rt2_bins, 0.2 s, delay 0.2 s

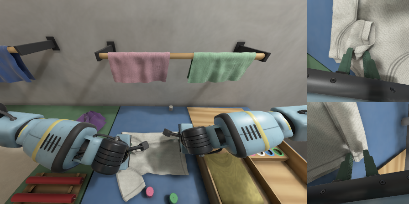R 510 -134 31, 58 -1 -81, 81 -2 58, 24. L 450 112 30, 52 -1 -85, -85 1 -52, 24. Base. Head 0 38. Camera 214 0 482, 79 0 -61, 0 -100 0

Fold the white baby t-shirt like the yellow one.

0 121 128 130 128 138 128 199 121 127 128 128 142 128 192 128 128 128 128 128
